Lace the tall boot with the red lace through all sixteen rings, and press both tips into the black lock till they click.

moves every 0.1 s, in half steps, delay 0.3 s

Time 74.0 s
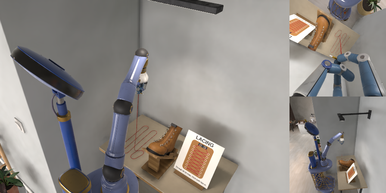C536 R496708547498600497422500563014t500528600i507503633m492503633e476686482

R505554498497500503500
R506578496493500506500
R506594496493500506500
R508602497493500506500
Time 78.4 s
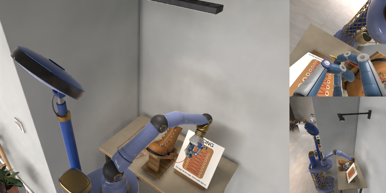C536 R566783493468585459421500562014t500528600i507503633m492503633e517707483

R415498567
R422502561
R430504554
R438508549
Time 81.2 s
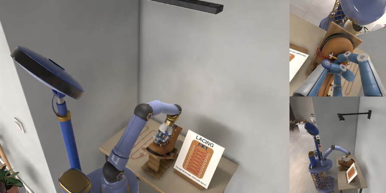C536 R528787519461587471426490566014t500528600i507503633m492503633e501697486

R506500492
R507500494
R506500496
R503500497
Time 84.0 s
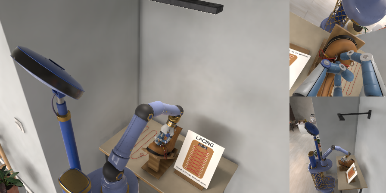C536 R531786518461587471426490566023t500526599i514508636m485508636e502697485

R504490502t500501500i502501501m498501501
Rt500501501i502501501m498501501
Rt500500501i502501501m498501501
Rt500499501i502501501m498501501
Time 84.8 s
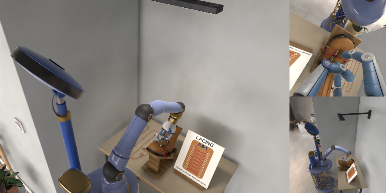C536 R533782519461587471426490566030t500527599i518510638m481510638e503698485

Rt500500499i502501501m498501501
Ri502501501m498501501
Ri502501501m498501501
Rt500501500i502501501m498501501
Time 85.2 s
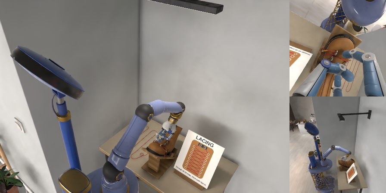C536 R533782519461587471426490566032t500527599i520511639m479512640e503698485

Rt500501501i502501501m498501501
Ri502501501m498501501
Rt500501501i502501501m498502501
Rt500501501i502501501
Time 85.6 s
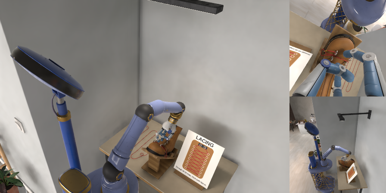C536 R533782519461587471426490566036t500527599i522512641m477513641e503698485

Ri502502501m498501501
Rt500500501m498501501
Ri502501501m498501501
Ri502501501m498501501
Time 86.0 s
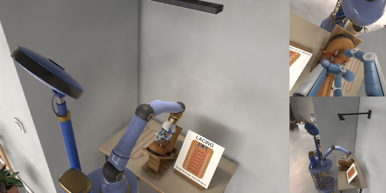C536 R533782519461587471426490566040t500528600i524514642m476514642e503698485

Ri502501501m498501501
Rt500500501i502501501m498501501
Rt500500502i502501501m498501501
Rt500500501i502501501m498501501
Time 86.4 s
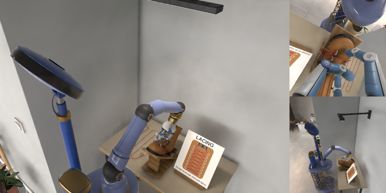C536 R533782519461587471426490566043t500528601i526515643m474515643e503698485

Ri502501501m498501501
Ri502501501m498501501
Ri502501501m498501501
Ri502501501m498501501
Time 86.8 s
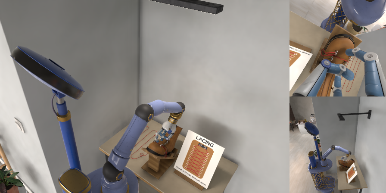C536 R533782519461587471426490566046t500528602i528516644m472516644e503698485

Ri502501501m498501501
Rt500500501i502501501m498501501
Ri502501501m498501501
Ri502501501m498501501
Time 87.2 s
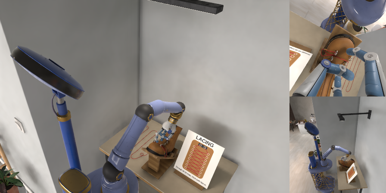C536 R533782519461587471426490566049t500528602i530517645m470518645e503698485

Ri502501501m498501501
Ri502501501m498501501
Ri502501501m498501501
Ri502501500m498501500
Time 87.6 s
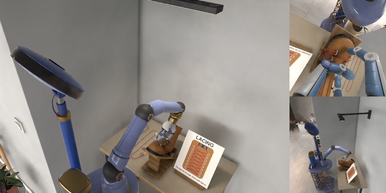C536 R533782519461587471426490566052t500528603i532518646m468519646e503698485

Ri502501500
Ri502501500
Ri502501500m498501500
Ri502501500
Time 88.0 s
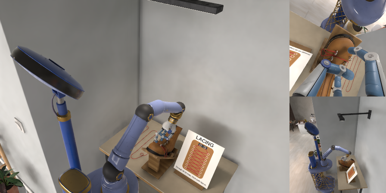C536 R533782519461587471426490566055t500528603i534519647m466520647e503698485

Ri502501500m498501500
Ri502501500m498501500
Ri502501500
Ri502501500m498501500
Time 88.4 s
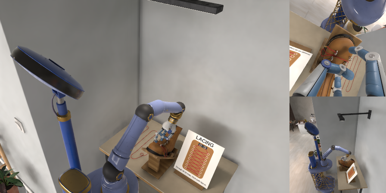C536 R533782519461587471426490566058t500528603i536521647m464521647e503698485

Ri502501500m498501500
Ri502501500
hold
hold
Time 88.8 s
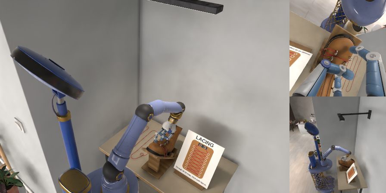C536 R533782519461587471426490566061t500528603i538522647m462522647e503698485

hold
hold
hold
hold
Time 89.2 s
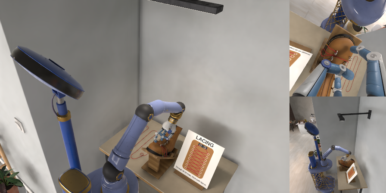C536 R533782519461587471426490566062t500528603i539522647m462522647e503698485

hold
hold
hold
hold
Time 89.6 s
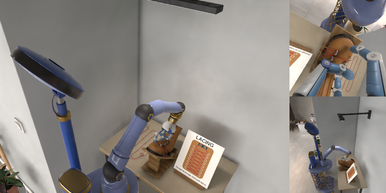C536 R533782519461587471426490566062t500528603i539522647m462522647e503698485

hold
hold
hold
hold
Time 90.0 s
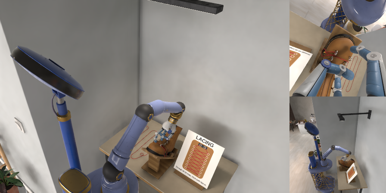C536 R533782519461587471426490566062t500528603i539522647m462522647e503698485

hold
hold
hold
hold
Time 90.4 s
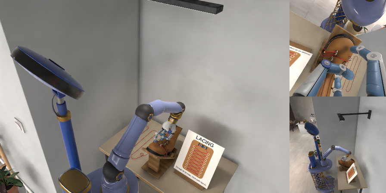C536 R533782519461587471426490566062t500528603i539522647m462522647e503698485

hold
hold
hold
hold
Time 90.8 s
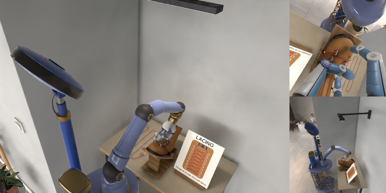C536 R533782519461587471426490566062t500528603i539522647m462522647e503698485

hold
R503498499497524497500t500477521i495497495m505497494
R503498497495548491500t500455530i490495488m510495487
R504498491492572488500i489494487m510494487e487484485
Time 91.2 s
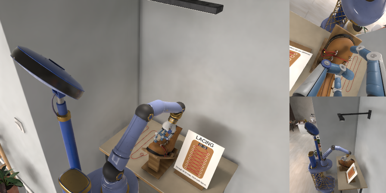C536 R533782519461587471426490566062t500528603i539522647m462522647e503698485

R503496488489590486500i491495491m509495491
R504496491487596485500t500485503i491495496m509495497
R505496489487598485500t500490501i491495499m509495499
R502496490487598485500t500498500i490494499m510494500
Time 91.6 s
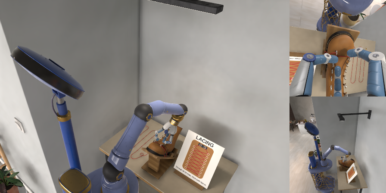C536 R533782518458590489475501597035t500485633i526515634m474515633e500695482

R502496490487598485500t500502499i499499499m501500499
R502500490482596492500t500507497i497498496m503498496
R504502491475594502500t500502500i497498500m503498500
R506508492468590517500t500498500i499499500m501499500
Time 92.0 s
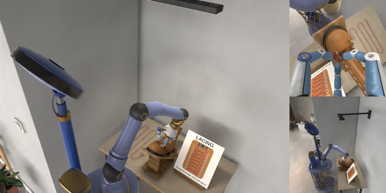C536 R534781517464593506537508592025t500480633i518510633m482510633e493688476

R508512493466586526500t500501499i495497498m505497498
R508514493464588532500t500501501i499500501m501500501
R506514492466588533500t500502499i498499499m503499499
R506514492466588533500t500504498i494497497m506496497
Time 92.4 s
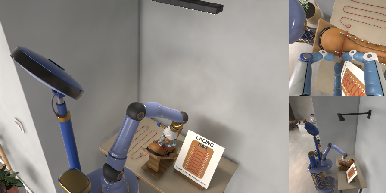C536 R535783515461592510584530545021t500481632i516509631m484509631e494689478

R506514492466582531500t500501500i499500500m500499500e525524522
R503512493473566525500t500503500i496498499m503498499e516518518
R502508496481546518500t500498502i503501503m497502503
R502504496491524509500
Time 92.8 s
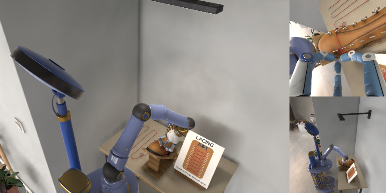C536 R536785514448584517581554479012t500485630i512507629m488506630e500695483

hold
Rt500499501
hold
Rt500505503
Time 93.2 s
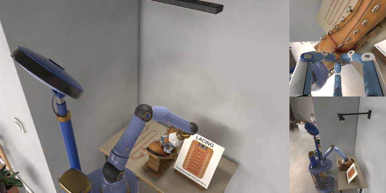C536 R537787513445581522569558457016t500483632i514508632m486508632e502696484

Rt500504504
Rt500510497
Rt500512493
Rt500512493
Rt500512492
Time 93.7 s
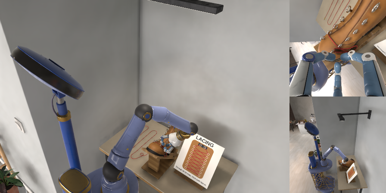C536 R536787513445581522569558458015t500487636i514508632m486508632e502696484

Rt500511492
Rt500511491
Rt500510491
Rt500510490
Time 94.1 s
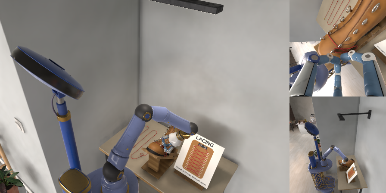C536 R536787513445581522569558458007t500502626i514508632m486508632e502696484

Rt500509490
Rt500508490
Rt500508491
R497500501t500507491
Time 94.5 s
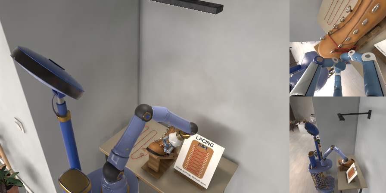C536 R536787513445581522569558458016t500515615i514508632m486508632e502696484

R492506507t500507491
R485510513t500504494
R483514514t500502497
R486512511t500501500
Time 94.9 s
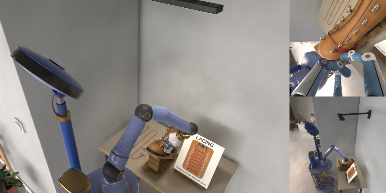C536 R536787514445581522569558458023t500525602i514508632m486508632e502696484

R488512508t500501502
R491510505
Rt500499498
Rt500499498
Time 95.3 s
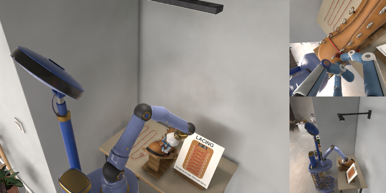C536 R533790516445581522569558458024t500527599i514508632m486508632e501696485

R500500500
Rt500500499
Ri496498501m504498501
Rt500500501
Ri496498501m504498501
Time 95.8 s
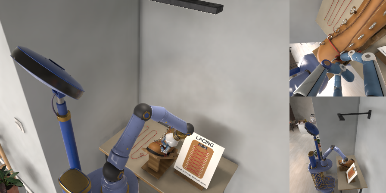C536 R532791517445581522569558458024t500527598i514508632m486508632e501696485

Rt500500502i496498501m504498501
Rt500501502i495498501m504497501
Rt500501501i495497500m504497501
Rt500500498i494497498m504497500
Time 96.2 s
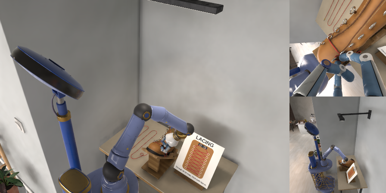C536 R532791517445581522569558458018t500527599i510506634m490506633e501696485

Rt500499499i494496497m504497501
Rt500499498i493496496m505497499
Rm505498499
Ri493497496
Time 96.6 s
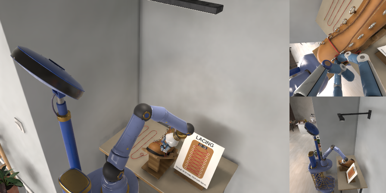C536 R532791517445581522569558458013t500527599i507503635m493503634e501696485

Ri492497495
Rt500500501
Rt500501502
Rt500501502i493498497m505498500
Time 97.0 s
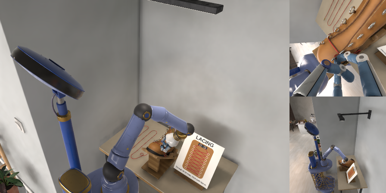C536 R533791516445581522569558458011t500527598i507502635m494503635e501696485

Ri492497493
Rt500499499i492497494m508496494
hold
Rt500499498m508497493
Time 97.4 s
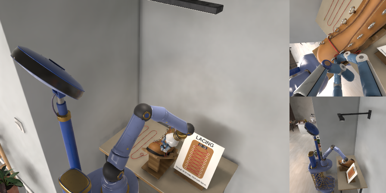C536 R533790516445581522569558458011t500528600i507502636m494502636e501696485

Ri491497494m508497494
hold
hold
Rt500501501i491497494m508497494
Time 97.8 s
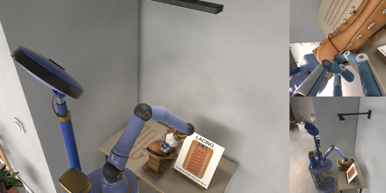C536 R533791517445581522569558458010t500527598i507502635m495502634e501696485

Rt500501502
hold
hold
R499494497t500499499
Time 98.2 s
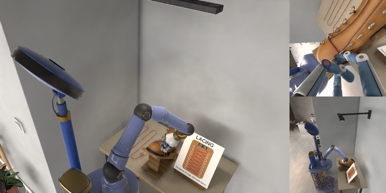C536 R533791516445581522569558458011t500528599i507502635m495502634e501696485

R503490493
R508488488t500499498
R512488488i491498494m508497494
R515484487i490500494
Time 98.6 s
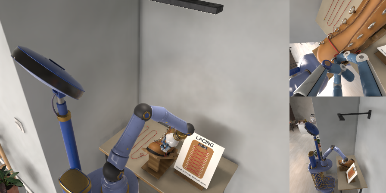C536 R533790516445581522569558458010t500527599i507501635m495501634e501696485

R515480485t500500501i490499494
R516480483t500501501
R515484485t500501502
R509490491t500501502
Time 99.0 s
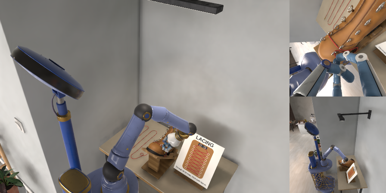C536 R536787513445581522569558458010t500527598i507500634m494500634e501696483

hold
Rt500499498
Rt500499498
hold
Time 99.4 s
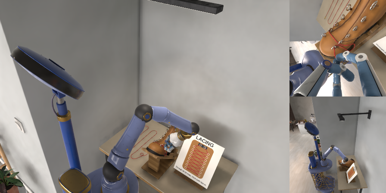C536 R538784511445581522569558458011t500528600i507499634m494500633e502695482

hold
Ri490499494
hold
Rt500501501
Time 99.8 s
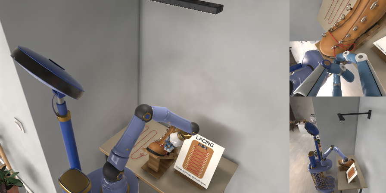C536 R538784511445581522569558458010t500527598i507499634m494500633e502696482

hold
Rt500501502
hold
Rt500499499
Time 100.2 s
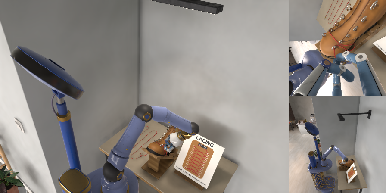C536 R538784511445581522569558458011t500528599i507499634m494499633e502696482

hold
hold
Rt500500499
hold
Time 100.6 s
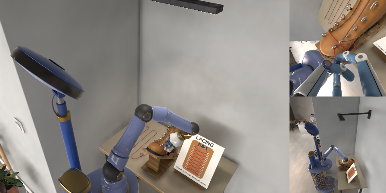C536 R538784511445581522569558458011t500527599i507499634m494499633e502696482

Rt500500501
Rt500500501
Rt500500502
Rt500501502
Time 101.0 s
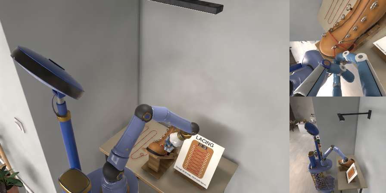C536 R538784511445581522569558458011t500527598i507499634m494499633e502696482

Rt500501501
Rt500500498
Rt500499498
hold
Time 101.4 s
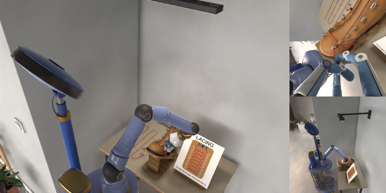C536 R538784511445581522569558458011t500528601i507499634m494499633e502696482

Rt500499499
hold
Rt500501500
Rt500501501
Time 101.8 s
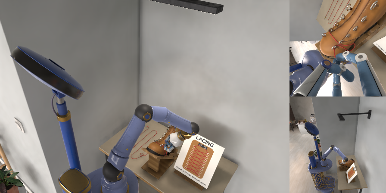C536 R538784511445581522569558458010t500527598i507499634m494499633e502696482

Rt500501502
Rt500500502
hold
Rt500499498
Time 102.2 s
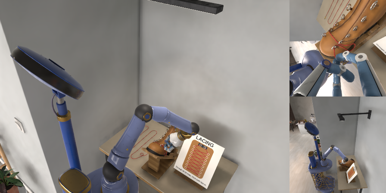C536 R538784511445581522569558458011t500528599i507499634m494499633e502696482

hold
hold
hold
R500498500501498498500
